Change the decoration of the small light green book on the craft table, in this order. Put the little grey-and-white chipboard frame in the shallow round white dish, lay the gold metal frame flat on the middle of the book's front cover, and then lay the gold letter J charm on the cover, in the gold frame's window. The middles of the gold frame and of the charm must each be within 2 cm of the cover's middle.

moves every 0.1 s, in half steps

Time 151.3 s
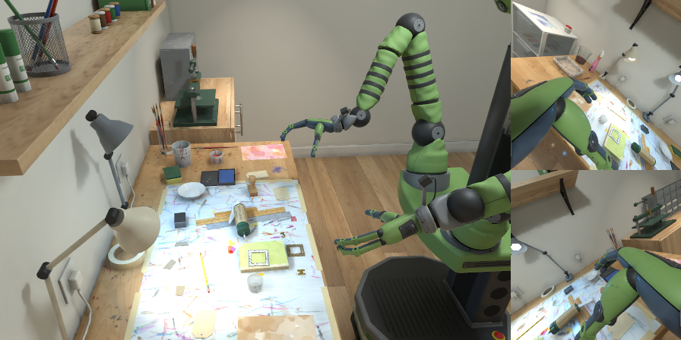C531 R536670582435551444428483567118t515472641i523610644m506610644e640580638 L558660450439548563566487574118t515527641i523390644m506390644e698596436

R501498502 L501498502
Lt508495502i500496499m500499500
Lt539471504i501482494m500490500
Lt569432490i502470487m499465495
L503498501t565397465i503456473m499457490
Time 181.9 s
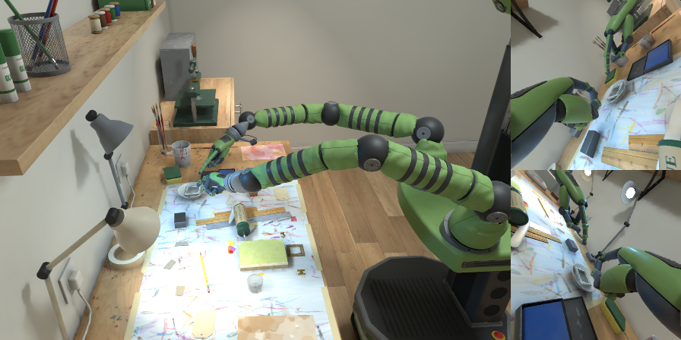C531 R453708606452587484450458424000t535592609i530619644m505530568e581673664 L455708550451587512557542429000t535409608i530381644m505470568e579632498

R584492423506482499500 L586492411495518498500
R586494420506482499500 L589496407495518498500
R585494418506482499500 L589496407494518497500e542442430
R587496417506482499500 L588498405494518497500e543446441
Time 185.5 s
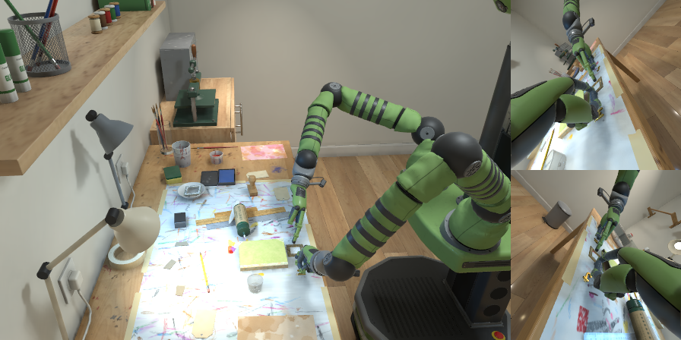C531 R525727533465591479498477403000t535592609i529620643m505530568e577648652 L528726475463591518511523403000t535409608i529380643m505470568e608608449

Li501501500
R503500496i501500500
R502498499 L500496504
R502492499e499502498 L499492503
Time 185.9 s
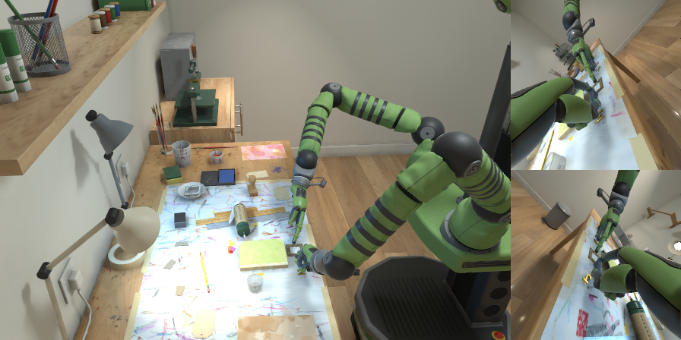C531 R526726532465591478498476403000t535592609i529618644m505530568e577648652 L528726476463591518511523403000t535409608i529382644m505470568e608608449

R502484499 L501482502
R502476499i501502499 L501476502i501498500
R502470499i501503499 L504472503
R503474501 L502474504
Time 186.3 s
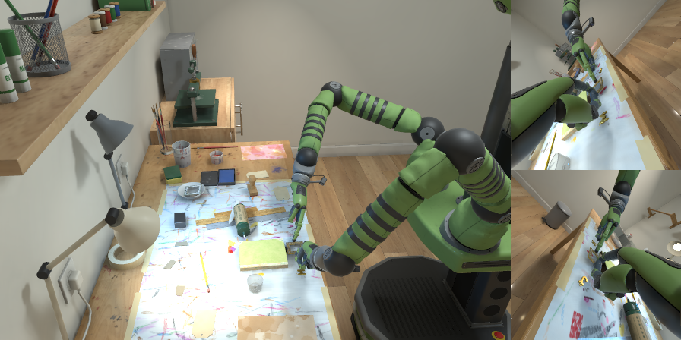C531 R525723532465591479498477403000t535592609i530617644m505530568e578647652 L528723476463591517511523403000t535409608i530383645m505470568e610606449

R503484501 L501482502i500497499
Ri500504499 L501490502
R502496499 Li500495498
hold
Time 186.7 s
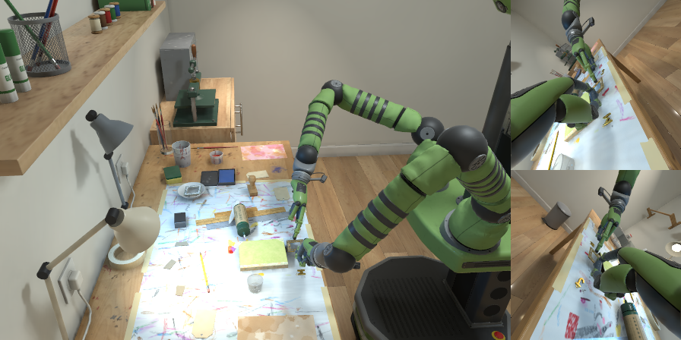C531 R525721532465591479498477403000t535592609i530618644m505530568e578646652 L528721476463591517511523403000t535409608i530383645m505470568e611605450

Li500495498
R502496499i500505498 L501496502i500494497
R499484498 L501484502
R492470498500498500500 L496470500
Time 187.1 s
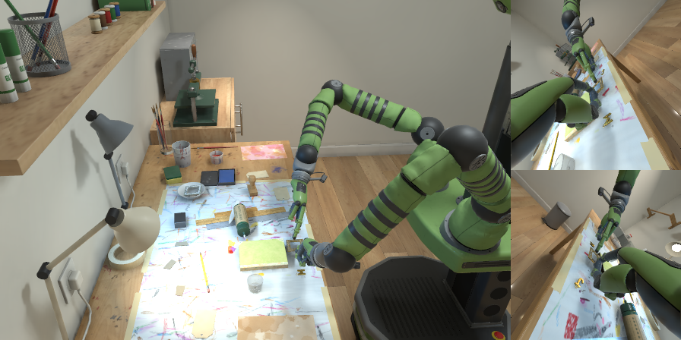C531 R525721532465591480498477403000t535592609i529618644m505530568e578646652 L528720476464591517511523403000t535409608i529382644m505470568e611605450

R475464491 L481464494500498500500i501494498
R453468484500496500500i501506497 L462470489500496500500i501495498
R431480478500496500500 L440480482500494500500i501495498e470518512
R420490473500496500500i501507497 L427490478i501495498
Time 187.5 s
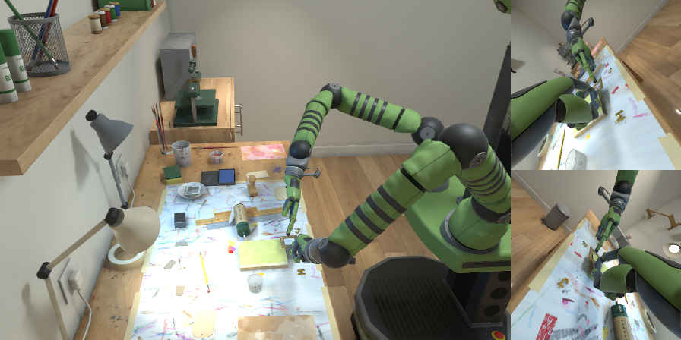C531 R518715530465591479500478403000t535592609i530618644m505530568e576650650 L522715474463592517513523403000t535409608i529382643m505470568e610605451

R412496470498496501500e464580449 L419496475501496502500
R411498468498496501500 L418498474499496503500
R419500471498496501500 L426500476499494503500
R431502473500496500500 L437502479
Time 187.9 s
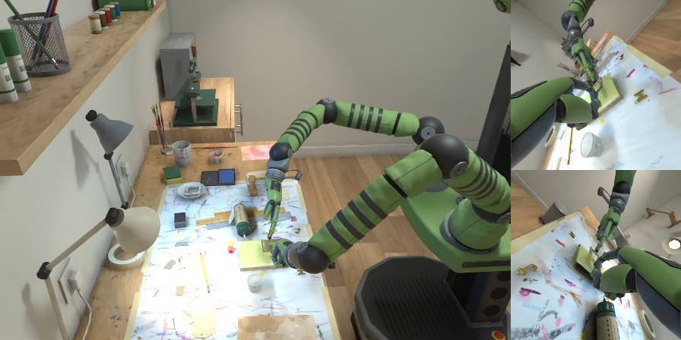C531 R502715525466591478503477403000t535592609i530618644m505530568e570663641 L507715468462591516515523404000t535409608i529382644m505470568e602612452

R452510483 L457510487500496500500i501494498
R471514488i501506498 L472514494
R487512493 L487512500i501494498
Li501494498
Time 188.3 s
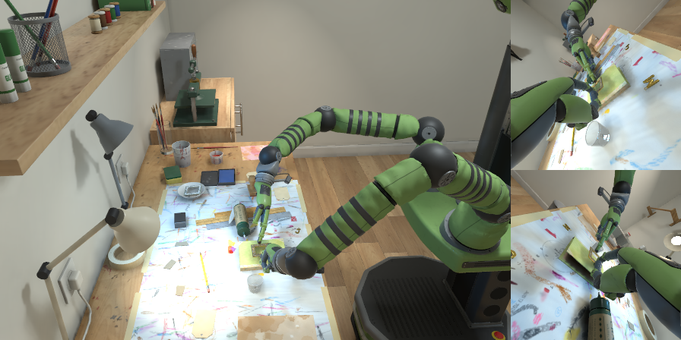C531 R495717522467592478504478403000t535592609i530618644m505530568e568667635 L501717466463592515517523404000t535409608i530382644m505470568e598617452

hold
Ri500507497
Li501493497
R502502499
R502510499 L502508504
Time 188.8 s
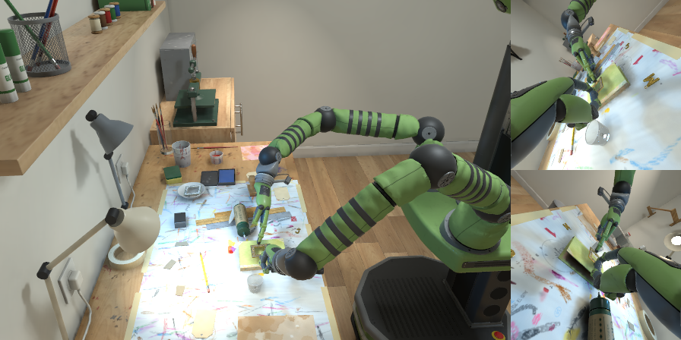C531 R495717522466591478504478403000t535592609i529618644m505530568e568668634 L501718466462591515517522404000t535409608i530382644m505470568e598617452

R502520499i501507497 L502518504
R504524498i501507497 L502524504
R504522498 L501522506i500493497
hold
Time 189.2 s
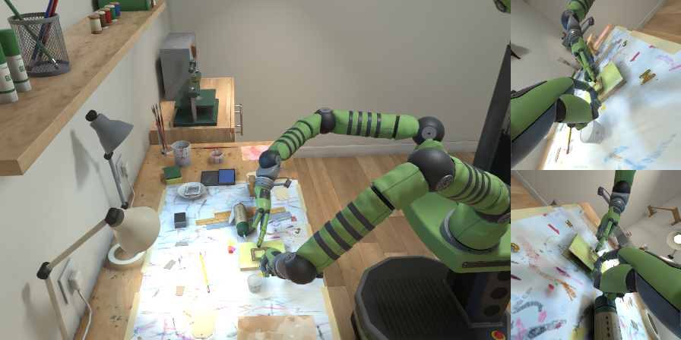C531 R495721522466592478504478403000t535592609i529619643m505530568e568669634 L501721466462591515517522404000t535409608i530381644m505470568e597619451

L502504504
R503500501 L502498499
R500500504 L503498496
R500498509 L502498495
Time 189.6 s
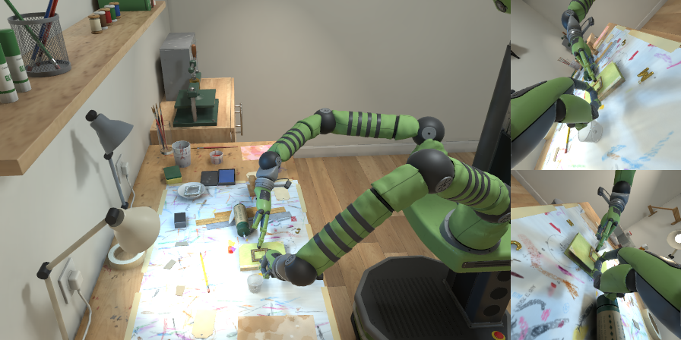C531 R495722523466591478503477403000t535592609i530620643m505530568e568670635 L501722465462591515517523404000t535409608i529379643m505470568e597620451

R500498509 L501498493i501495498
R502498508i501503499 L502498495
Li501499500
hold
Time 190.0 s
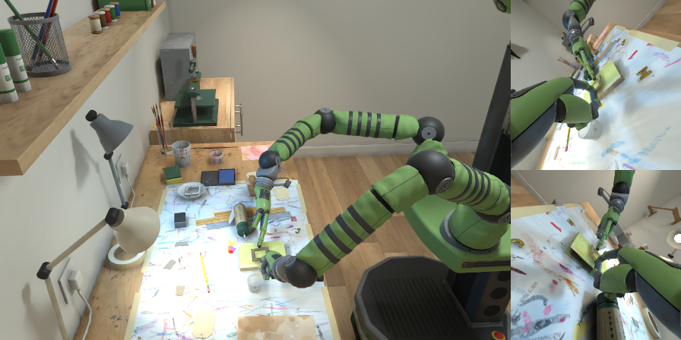C531 R495722524466591478504477403000t535592609i530625641m505530568e568670636 L501722464462591515517523404000t535409608i530375641m505470568e597620450

Ri500499501 Li500503502
Ri500496502 Li499505502
R501496502i499495502 L501494502
R501484502i499495502 L501484502i499503501
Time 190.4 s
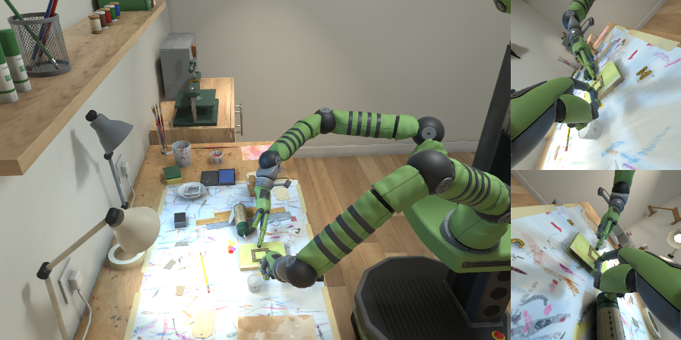C531 R495722524466591478504477403000t535592609i530622643m505530568e568670636 L501722464462591515517523404000t535409608i530380644m505470568e597620450

R501468502500498500500 L506468503
R498448505502488499500e496502488 L524450515499492498500e527454517
R494440510503476496500 L542438527500482496500
R495450516503470496500 L554448537499478494500
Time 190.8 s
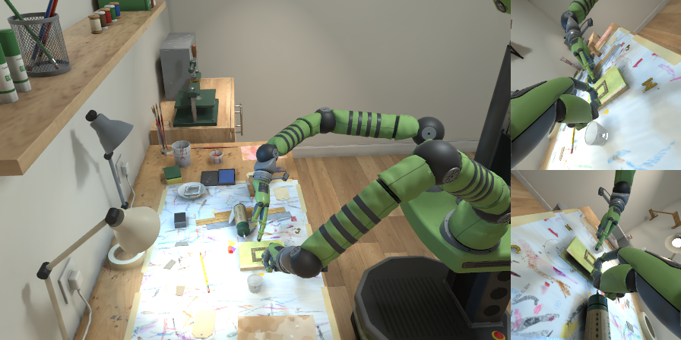C531 R494716524468592477507478403000t535592609i530619644m505530568e568670634 L503716466462592514519522404000t535409608i529381644m505470568e601613453

R500468518502470495500 L557468540499478494500
R505488522503468496500 L566488551499476494500
R509496525504464495500 L574496562501474493500
R514498526506460494500 L582496572501470493500
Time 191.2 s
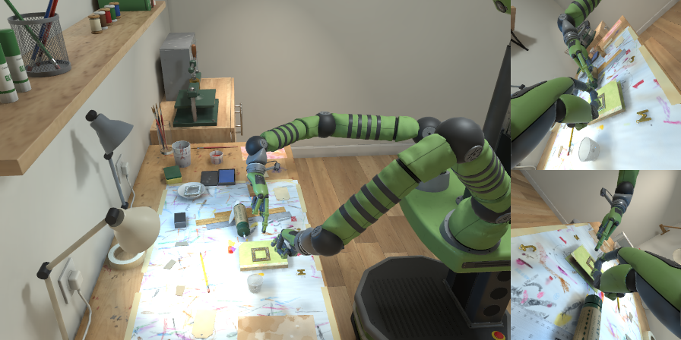C531 R495711528476593472529479407000t535592609i530619644m505530568e567672630 L516711475465593507536521409000t535409608i529381644m505470568e612601455

R518500525505458493500 L583498576501468493500
R518500522505458493500 L584498577501468493500
R520500521506458494500 L580500577502470492500e548464513
R520498516505464497500 L567500566502474492500e534472516
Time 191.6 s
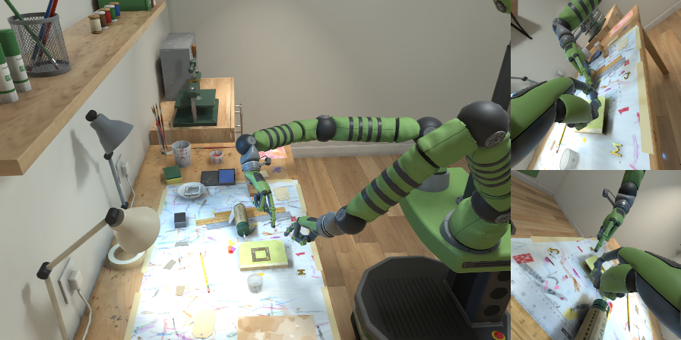C531 R499712532488595470552481417000t535592609i530619644m505530568e566672622 L530711488468595501555520419000t535409608i529381644m505470568e623593456

R520498512505472497500 L554502555502480495500e522478524
R516498509505476497500 L544500544502484495500e513478534
R515500508505478497500 L541502542501484497500e508476553
R514498506504482498500 L534500538501486497500e503474569
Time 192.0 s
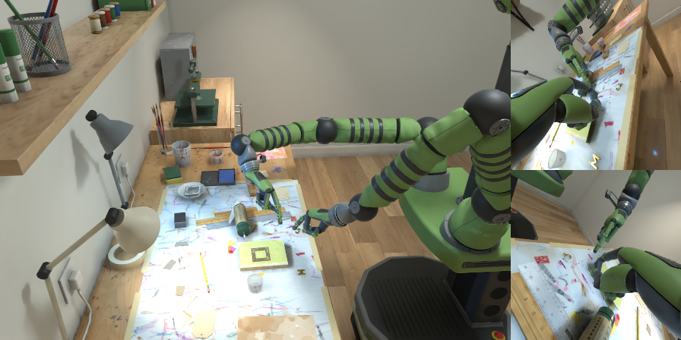C531 R502712534494596471565482426000t535592609i530619644m505530568e565671615 L539712497471596499565518426000t535409608i529381644m505470568e627588462

R513500507504484498500 L529500532501488497500e499476580
R512498505502486499500 L524498528501490497500e501480579
R514498504502486499500 L523498526501490497500e503482573
R514500504504486498500 L523498526501490497500e505486565
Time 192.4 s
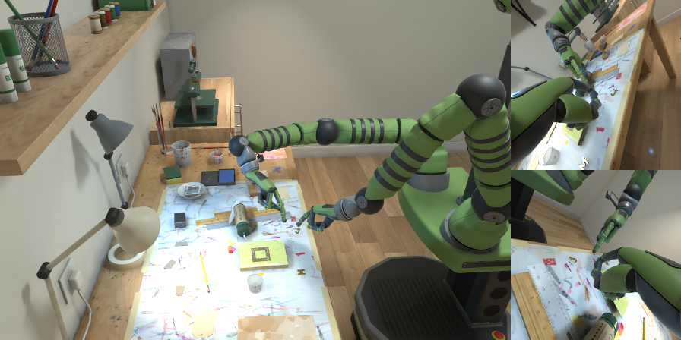C531 R504712535498596472572482433000t535592609i530619644m505530568e565670611 L544712503473596497570518431000t535409608i529381644m505470568e627584476

R514500504504486498500 L523500526501488497500e506488562
R514502504504486498500 L526502527502488499500e505490565
R517512507504484498500 L530510534502486499500e500494581
R524528507504476498500 L538528545501484497500e491502611
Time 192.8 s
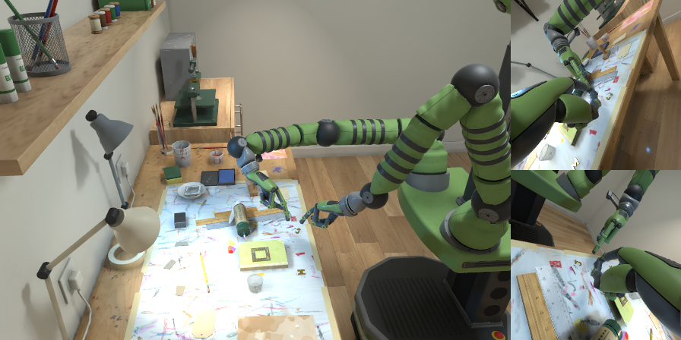C531 R506713536502596474577482439000t535592609i530619644m505530568e565670607 L548713508474597497575518437000t535409608i529381644m505470568e629582488

R526542506504476500500 L536542546501482497500e481514630
R519546506503484501500 L526546532e472524622
R512538505 L514538513500494500500e469526591
R504524503502498499500 L506522503e477520551
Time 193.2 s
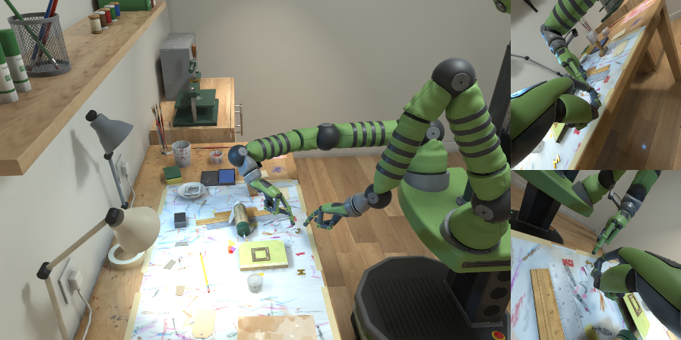C531 R510721537505597476584483448000t535592609i530619644m505530568e565674606 L553720514476597495580517443000t535409608i529381644m505470568e625585508

R503508501
hold
hold
hold
hold
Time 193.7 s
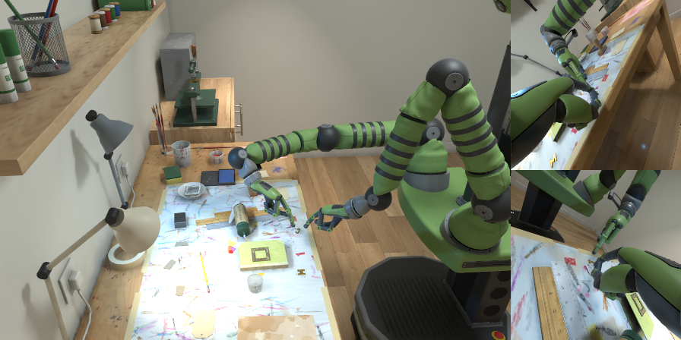C531 R510722537505597476584483448000t535592609i530619644m505530568e565674605 L553722514476597495580517443000t535409608i529381644m505470568e624586511

hold
L500500500
hold
L502500499
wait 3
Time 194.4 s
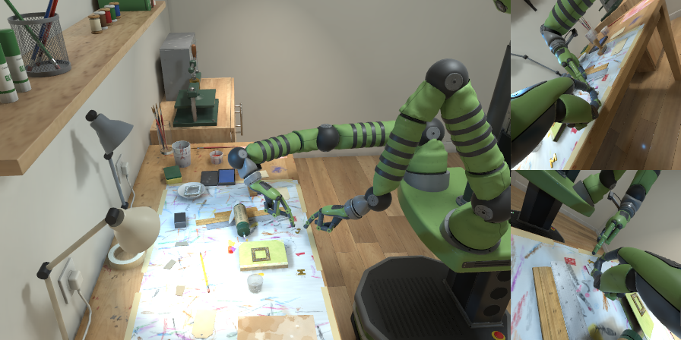C531 R510722537505597476584483448000t535592609i530619644m505530568e565674605 L553722514476597495580517443000t535409608i529381644m505470568e623586511

R504508498 L499508498
R504518495 L499518498e478520527
R504524495 L499524498e473526539
R505520497 L499522498e477524542
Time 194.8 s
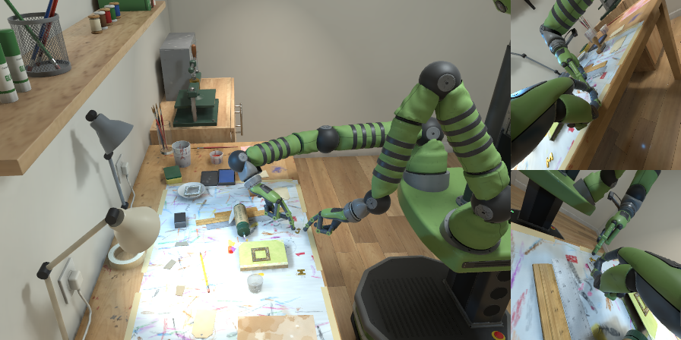C531 R510725537505597477584483448000t535592609i530619644m505530568e565676605 L553725513476597495580517443000t535409608i529381644m505470568e621588515

R511512499 L496512500e484520534
R515506499 L491504500e488516529
R515502499 L488502502e491512525
R513502500i501500500 L487502500e494512526
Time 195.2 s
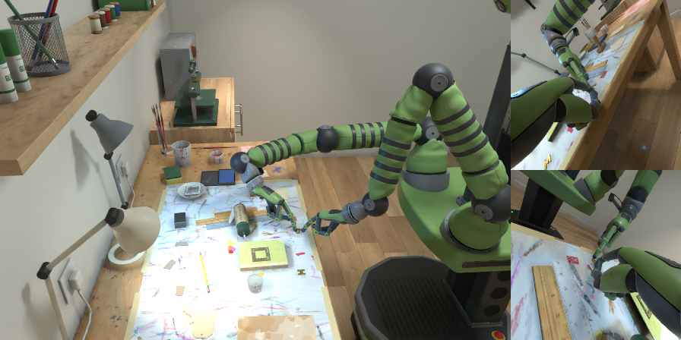C531 R512726536506597476584482448000t535592609i529620644m505530568e565677608 L551726513475597496580518443000t535409608i529380644m505470568e619591520

R512502501 L491502500e495512525
R510500502 L495500498i501501500e497512524
R509500500 L495500498e498512526
R509502500i502499499 L495502498i500501500e498512526
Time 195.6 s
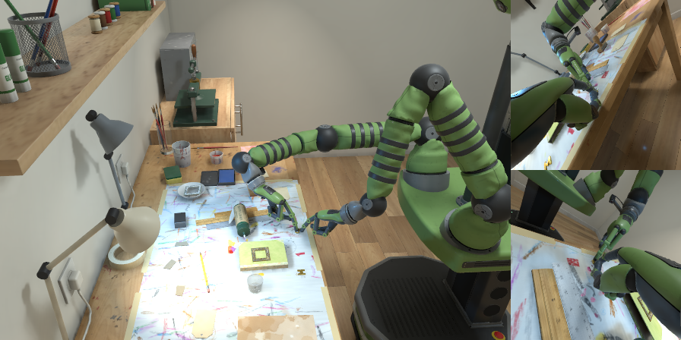C531 R513726537506597476583482448000t535592609i528618644m505530568e565677610 L550726513475597496580518443000t535409608i531381644m505470568e618593524

R509502500 L494502501i499501500e499512528
R508502498i503501499 Le499512528
Li498500500
L497502499
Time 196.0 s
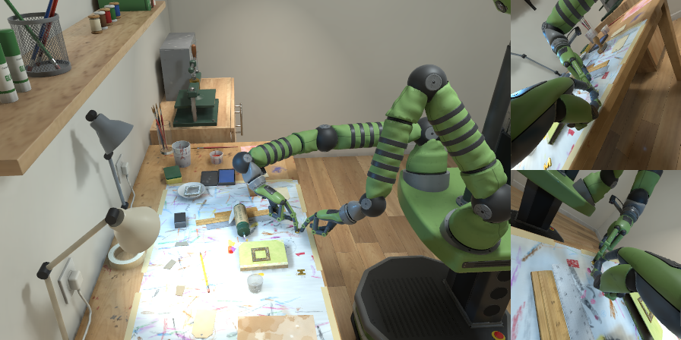C531 R514726536506597476583482447000t535592609i528616644m505530568e565678611 L549726514475597497580519443000t535409608i531383644m505470568e618594527

R504498500i504503499 L497498499e501504515
R504494500i504504499 L497494499i498498500e507504521
R504490500 L499490498i497498499e510504527
R504488498 L500488500i498497499e512504523
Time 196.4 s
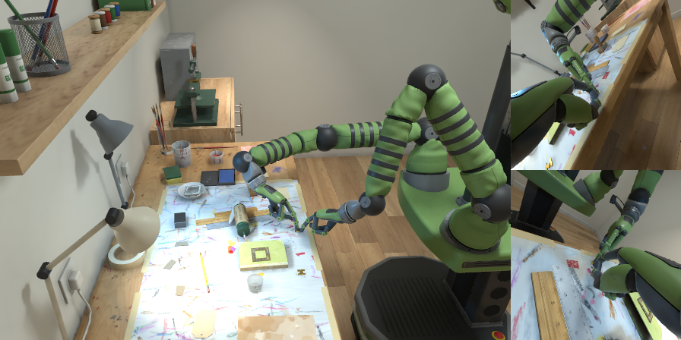C531 R514725537506597476583482448000t535592609i531617644m505530568e565677612 L549725513476597496580518443000t535409608i529384644m505470568e619595530

Ri501505498 Li498495498
Li500496499
R504496498i500505498
Ri500506498 Li501495499
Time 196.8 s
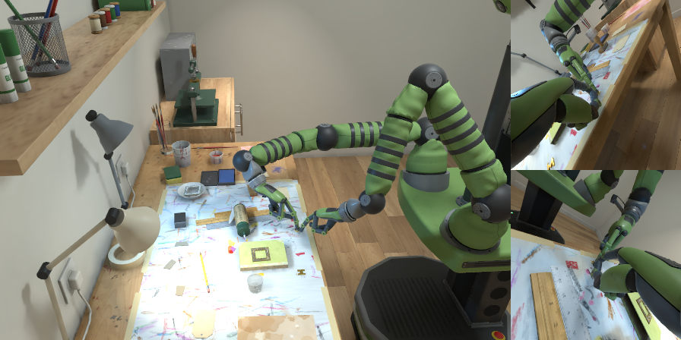C531 R514724536505597477584483448000t535592609i531617644m505530568e565677612 L549724513476597495580517443000t535409608i528384645m505470568e620595532

Ri499506498 Li501494498
Li501493497
Ri499507498 Li502492497
R504494498498502501500 L498496501500502500500
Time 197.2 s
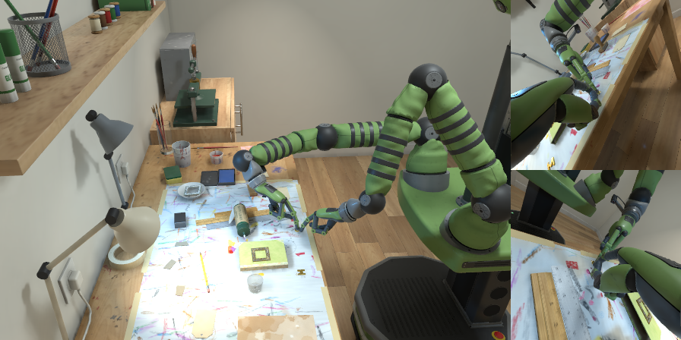C531 R514724537505597477584483448000t535592609i531617644m505530568e565676612 L549724513476597495580517443000t535409608i528384644m505470568e620595532

R504488500498506501500 L496490497500506500500i502492497
R504480500500510500500i499508497 L492480493500510500500i502491497
R503472501500514500500 L487472489500514500500i503491496
R502468499500516500500i498508496 L483466484500516500500i503491496
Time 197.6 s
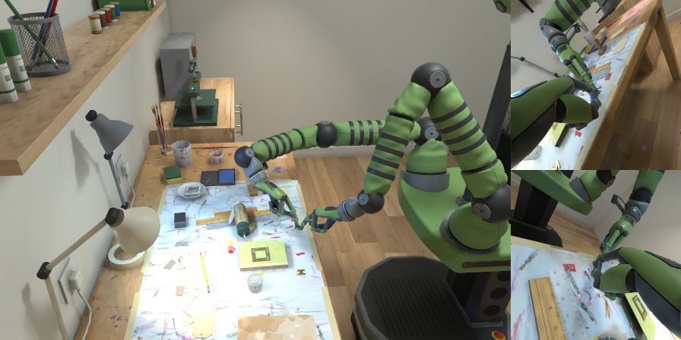C531 R514721537503597476581484443000t535592609i530618645m505530568e565675615 L548721511476597496577517438000t535409608i529383644m505470568e620593528

R497466495497518499500i498509496 L475464479500518500500i503491496
R494468489497520499500 L472468477501520502500i503490496
R494478489499520498500e502502512 L471478475501520502500
R495486491500520500500 L473488478500520500500
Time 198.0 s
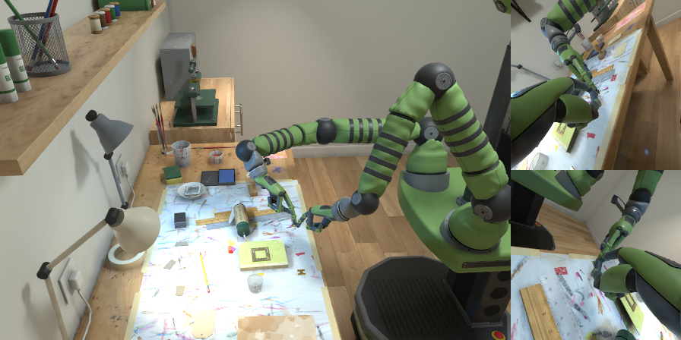C531 R512716537501597476574483435000t535592609i530618644m505530568e565673619 L543717507475597499569517430000t535409608i530382644m505470568e619591519

R500492496500520500500i499509496 L475492484500520500500i502490496
R502494495498520501500 L476494485502520499500i502490496
R501496493498520501500i499510496 L475496484502520499500
R496498488500520500500i499509497 L471498479502520499500
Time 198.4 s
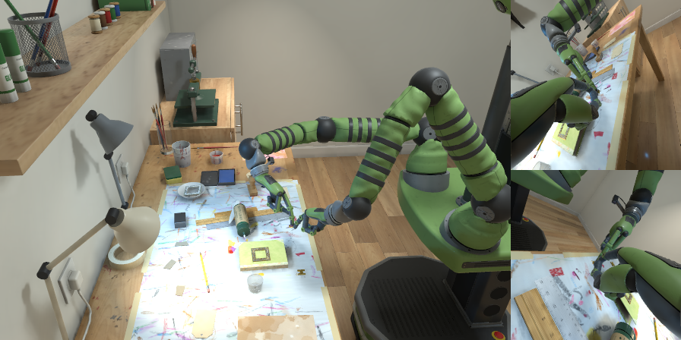C531 R511716536498597476566483426000t535592609i529618644m505530568e566674624 L538716503476597502561516422000t535409608i529382644m505470568e615592514

R494498485500520500500 L467498477501520502500
R493498483499520498500i499509497 L466498475501520502500
R491498482497520499500i499510496 L465498478501520502500i503489495
R491498482498520501500 L465498478500520500500
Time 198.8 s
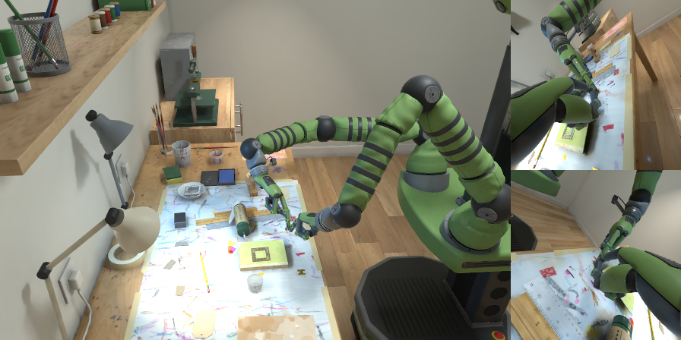C531 R509716534496597476557483419000t535592609i529618644m505530568e566674626 L532716498476597505551517416000t535409608i530382644m505470568e608596510

R492496481498520501500 L465498478500520500500
R494496480500520500500 L465498478500520500500
R494496480500520500500 L464498479503520501500e459532483
R493496479500520500500 L465498480503520501500e460534485
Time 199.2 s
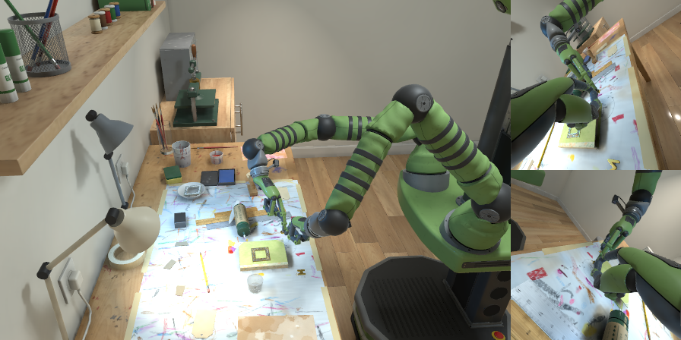C531 R507716532493597477547483413000t535592609i529618644m505530568e566673627 L526716493477597508541517410000t535409608i530381644m505470568e602601506

R493496479498520501500 L465498480501520502500
R493498479498520501500i500510496 L465498480500520500500i502489495
R493498479498520501500 L465498480500520500500
R493496479498520501500 L465498480501520502500
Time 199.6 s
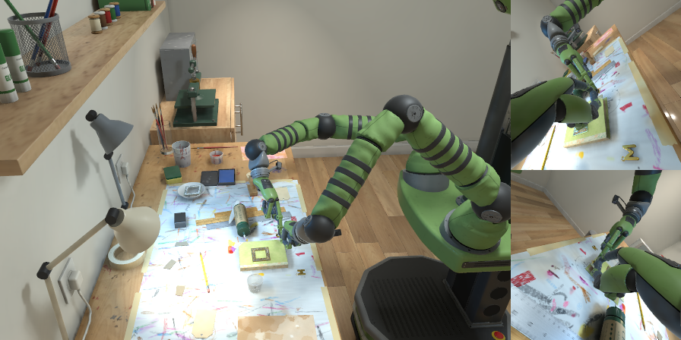C531 R505716529490597478537483409000t535592609i530619644m505530568e567672628 L519716488479597510530516406000t535409608i530382644m505470568e596607502

R493496479498520501500 L466498482501520502500
R493496479500522500500e499502498 L464496483501520502500
R495496478500520500500e501502497 L464498483502520499500
R494498476500520500500e499500494 L464498483502520499500
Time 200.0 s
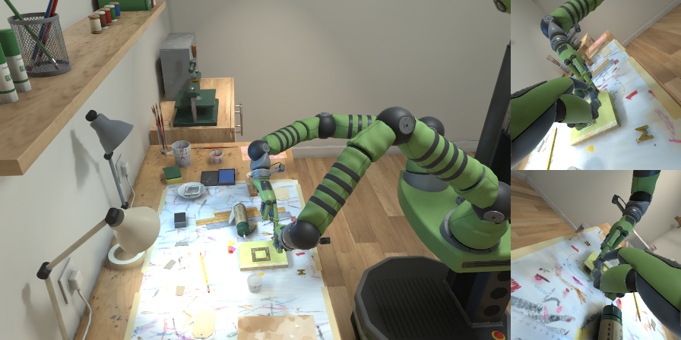C531 R503716526487597480526483405000t535592609i530619644m505530568e567672628 L513716484480597513519517403000t535409608i530381643m505470568e590613497

R494498476498520501500i499510495e500492496 L465498485500520500500e466548479
R494496476498520501500 L465496485501518502500e470548478
R493498479498520501500 L466498487501518502500i502488495e472550477
R492496477498520501500 L465498485501520502500e471550470
